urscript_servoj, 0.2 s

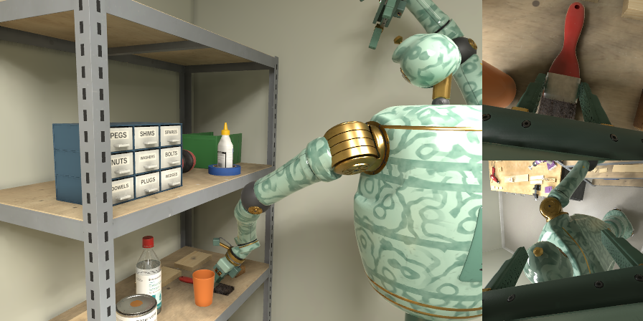R joints 147 5 -75 50 -70 138 -30, 206 34 868, -31 49 -81, 81 -31 -50, 110. L joints 59 29 -112 46 -151 55 86, 526 430 22, 33 49 -81, 71 -70 -13, 50. Torso joints 622. Camera -659 724 629, 94 -31 -13, -31 -95 2
servoj([2.5621, 0.0916, -1.3098, 0.8683, -1.2304, 2.4143, -0.5194]) # right
rq_move(0) # right
servoj([1.0229, 0.5131, -1.9589, 0.8077, -2.6395, 0.9653, 1.5013]) # left
rq_move(139) # left
set_torso([0.622])

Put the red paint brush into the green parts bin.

servoj([1.0561, 0.5477, -1.9700, 0.8822, -2.6556, 1.0035, 1.5060]) # left
rq_move(162) # left
